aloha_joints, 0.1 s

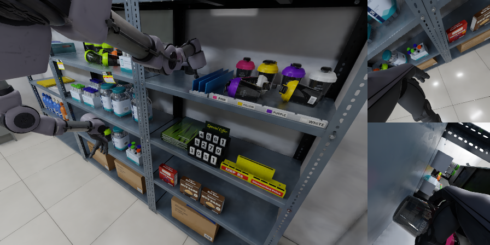R joints 60 -6 37 67 -42 -154, 844 -56 1338, 98 12 -17, -12 99 0, 74, tips 15 3 124, 24 90 126, 5 92 125, -15 99 121, -37 89 109. L joints 0 -3 63 -11 -56 14, 330 263 858, -50 0 -87, -85 -18 49, 96, tips 15 12 123, 26 -105 124, 5 -106 125, -16 -106 122, -40 -102 103. Torso joints 762. Base. Camera -109 -518 1529, 77 40 -50, 47 -88 3
[-0.003, -0.052, 1.097, -0.195, -0.983, 0.246, 1.00, 0.015, 0.012, 0.123, 0.026, -0.105, 0.124, 0.005, -0.106, 0.125, -0.016, -0.106, 0.122, -0.040, -0.102, 0.103, 1.040, -0.101, 0.652, 1.171, -0.738, -2.695, 0.77, 0.015, 0.003, 0.124, 0.024, 0.090, 0.126, 0.005, 0.092, 0.125, -0.015, 0.099, 0.121, -0.037, 0.089, 0.109, 0.762, 0.000, 0.000, 0.000]

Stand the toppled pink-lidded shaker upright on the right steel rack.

[-0.004, -0.052, 1.097, -0.195, -0.984, 0.246, 1.00, 0.015, 0.012, 0.123, 0.026, -0.105, 0.124, 0.005, -0.106, 0.125, -0.016, -0.106, 0.122, -0.040, -0.102, 0.103, 1.031, -0.101, 0.665, 1.164, -0.740, -2.687, 0.61, 0.014, 0.011, 0.124, 0.024, 0.088, 0.126, 0.005, 0.089, 0.125, -0.014, 0.095, 0.122, -0.038, 0.089, 0.109, 0.762, 0.000, 0.000, 0.000]
